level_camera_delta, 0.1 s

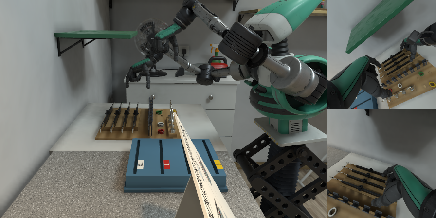R -112 273 1222, 0 88 -47, -100 -2 -2, 54, tips 15 -1 125, 16 93 125, 6 43 74, -10 40 66, -21 39 60. L 4 132 1095, 0 100 5, 100 0 4, 54, tips 15 1 125, 16 -93 125, 6 -44 75, -10 -40 66, -21 -39 60. Base. Camera 421, 1 30 95, 100 -2 0

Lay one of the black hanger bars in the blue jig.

R499505500500500500486t500511500i500488500m500500500r500500500l500500500 L490519495504500501486t500489500i500512500m500500499r500500500l500500500 B500500500
